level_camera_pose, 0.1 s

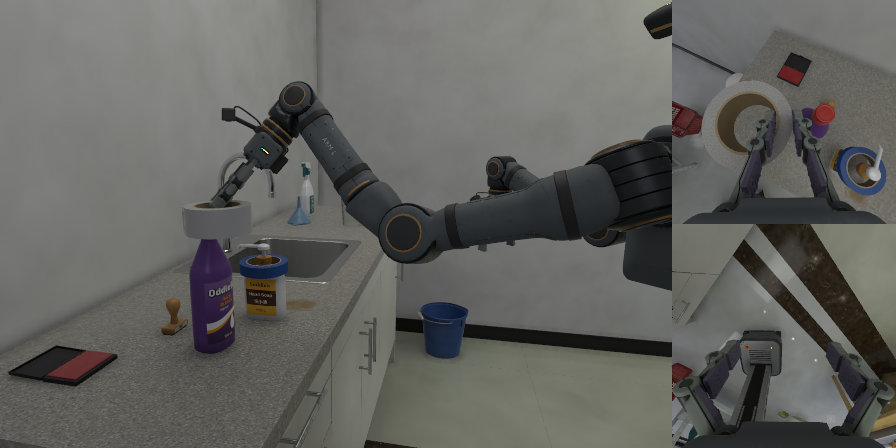R 458 345 1319, 0 100 0, 86 0 52, 106. L -212 132 860, -65 75 -17, -25 0 97, 21. Camera 448, 0 20 98, 100 0 0
R615586580500600500586500552106 L447533465435575483475500597021

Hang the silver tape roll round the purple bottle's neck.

L447532466435575485477500597000
